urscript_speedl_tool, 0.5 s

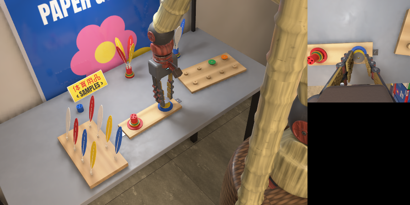R -16 812 859, 0 100 0, 80 0 60, 32. Base. Camera 873, -5 70 72, 100 7 0

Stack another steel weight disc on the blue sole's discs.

speedl(in_tool([0.001, 0.000, 0.012, 0.00, 0.00, 0.02]), a=5)
rq_move(200)
set_base([0.000, 0.000, 0.000])
